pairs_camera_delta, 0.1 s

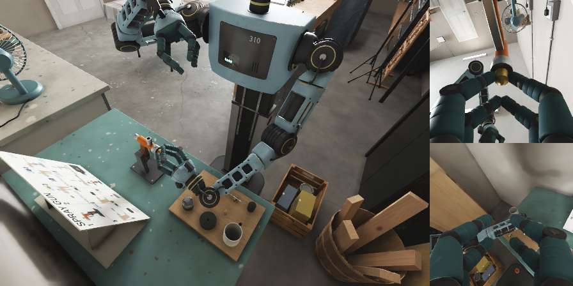R -78 -206 518, 38 92 -9, -91 39 14, 22, tips 19 -19 131, 19 19 131, -19 19 131, -19 -19 131. L -176 27 690, -72 -68 15, -55 42 -72, 13, tips 19 15 130, 19 -14 130, -19 -6 127, -19 6 127. Base. Camera 1559, 4 -66 -75

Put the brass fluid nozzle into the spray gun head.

R: position x=-1 y=+0 z=+0 rotation rx=-0.1 ry=+0.0 rz=+0.0 grip=-1 thumb thumb_x=+0 thumb_y=+0 thumb_z=+0 index index_x=+0 index_y=+0 index_z=+0 middle middle_x=+0 middle_y=+0 middle_z=+0 ring ring_x=+0 ring_y=+0 ring_z=+0 | L: position x=+3 y=-2 z=+8 rotation rx=-29.2 ry=-16.3 rz=+12.6 grip=-13 thumb thumb_x=+0 thumb_y=-10 thumb_z=-3 index index_x=+0 index_y=+15 index_z=-6 middle middle_x=+0 middle_y=+7 middle_z=-3 ring ring_x=+0 ring_y=-7 ring_z=-3 | base forward=+0 left=+0 turn_left=+0.0
